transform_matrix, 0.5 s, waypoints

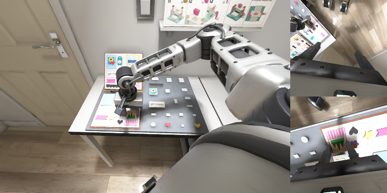R 392 -167 845, 0 0 -100, 60 80 0, 45. L 388 110 1228, 0 0 -100, 0 100 0, 110. Base. Head -35 46. Camera 106 -46 1280, 57 -40 -72, -57 -82 0
right matrix: -0.802 0.597 0.000 0.392 0.597 0.802 -0.002 -0.167 -0.001 -0.001 -1.000 0.845; gripper: 0.045
left matrix: -1.000 -0.001 0.001 0.388 -0.001 1.000 0.000 0.110 -0.001 0.000 -1.000 1.228; gripper: 0.110
base: 0.000 0.000 0.000
head: -0.610 0.805

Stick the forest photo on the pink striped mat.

right matrix: -0.803 0.596 0.000 0.392 0.596 0.803 -0.002 -0.167 -0.001 -0.001 -1.000 0.841; gripper: 0.039
